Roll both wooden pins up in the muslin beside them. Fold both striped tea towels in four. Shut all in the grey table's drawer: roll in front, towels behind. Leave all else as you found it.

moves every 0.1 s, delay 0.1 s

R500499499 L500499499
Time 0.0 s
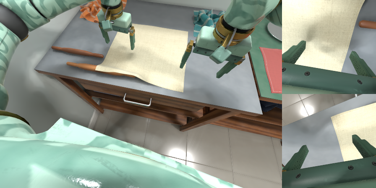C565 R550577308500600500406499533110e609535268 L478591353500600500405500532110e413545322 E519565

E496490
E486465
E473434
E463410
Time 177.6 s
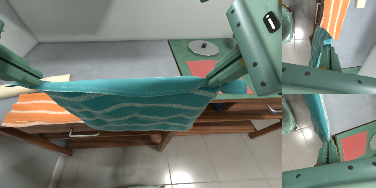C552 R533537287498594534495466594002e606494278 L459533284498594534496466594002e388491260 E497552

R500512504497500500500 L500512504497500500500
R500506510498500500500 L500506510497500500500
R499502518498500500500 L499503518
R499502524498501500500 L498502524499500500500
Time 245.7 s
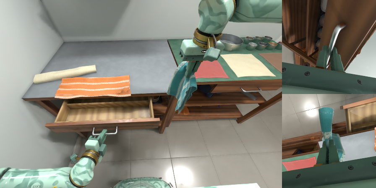C552 R546573331499600500400499495003e607512291 L455645300515545588497411546010e384587245 E497552

L501501482
L500501485
L500501489
L500501493
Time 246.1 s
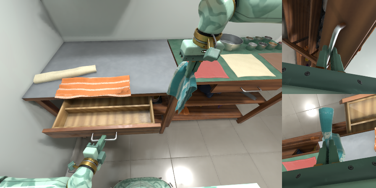C552 R546573331499600500400499495003e607512291 L456645293515545588497411546010e383587241 E497552

L500501496
hold
hold
hold
L500501497499500501505
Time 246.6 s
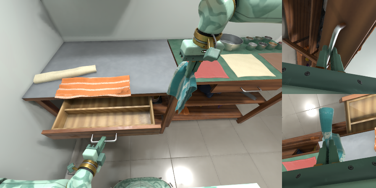C552 R546573331499600500400499495003e607512291 L456645292515545588497411546010e383588240 E497552

L500501495
L500501491
L500501488
L500501485
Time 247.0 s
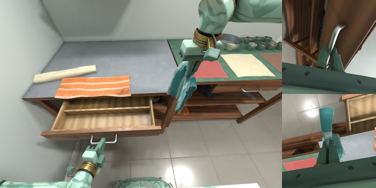C552 R546573331499600500400499495003e607512291 L456645290515546588497411546010e383588239 E497552

L501501482
L501501480e500502494
L501501479
L501501480
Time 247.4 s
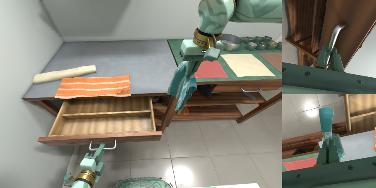C552 R546573331499600500400499495003e607512291 L456645283514545588497411546010e383588236 E497552

L501501480
L501502480
L501502481
L501502483
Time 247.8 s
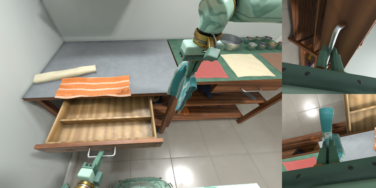C552 R546573331499600500400499495003e607512291 L457645275514545588497411546010e383589232 E497552

L500502486
L500502489
L500502493
L500502496
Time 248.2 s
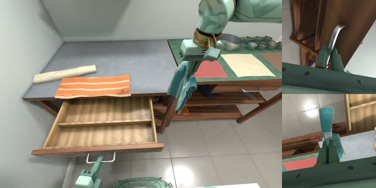C552 R546573331499600500400499495003e607512291 L457645270514545588497411546010e383590229 E497552

hold
hold
hold
L500502495
L500502492
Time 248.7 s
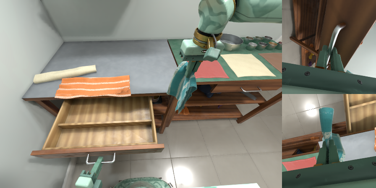C552 R546573331499600500400499495003e607512291 L457645269514545588497411546010e383590229 E497552

L500502490
L500502491
L500502494
hold
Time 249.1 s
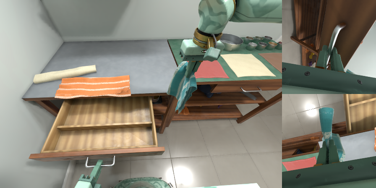C552 R546573331499600500400499495003e607512291 L457645266514545588497411546010e384590227 E497552

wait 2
L500502495e500501502
L500502492
L500502490
L500502491
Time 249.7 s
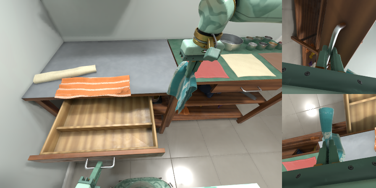C552 R546573330499600500400499495003e607512290 L457645265514545588497411546010e384590227 E497552

L500502494
hold
hold
L500502495
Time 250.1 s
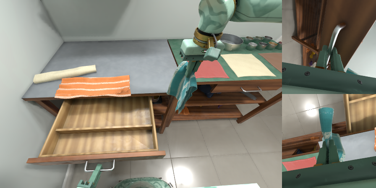C552 R546573331499600500400499495003e607512291 L457645262514545588497411546010e384591226 E497552

L500502492
L500502490
L500502491
L500502494
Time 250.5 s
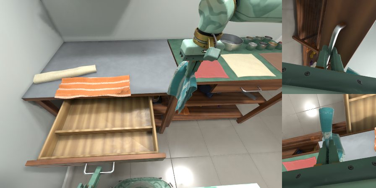C552 R546573331499600500400499495003e607512291 L457645260514545588497411546010e384591225 E497552

L500502497
hold
hold
L500502499499501500522
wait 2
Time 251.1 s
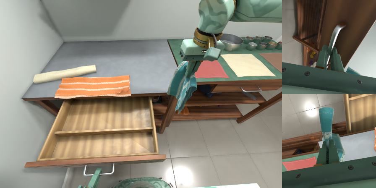C552 R546573331499600500400499495003e607512291 L457645259515545588497411546010e384591224 E497552

L500500500
L500498495
L499495487
L498492481
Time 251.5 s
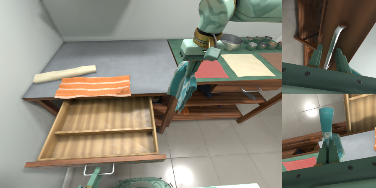C552 R546573330499600500400499495003e607512290 L457645258515546587498412547032e384591224 E497552

L496489479
L494486484
L492484492501502500500e490488501
L490482498501504499500
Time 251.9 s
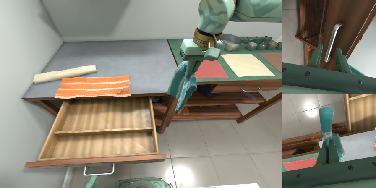C552 R546573331499600500400499495003e607512291 L456641251515546587498412547032e382588220 E497552

L488479501500506497500
L487478501500508496500
L485478502501509496500
L484480503501507496500
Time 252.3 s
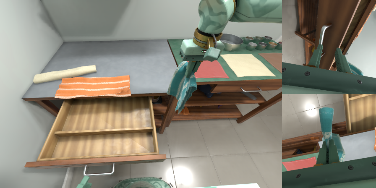C552 R546573331499600500400499495003e607512291 L451633250524546586499412547032e374578222 E497552

L483482504500505496500
L483486506500503497500
L482489510499502497500
L481491515498500497500
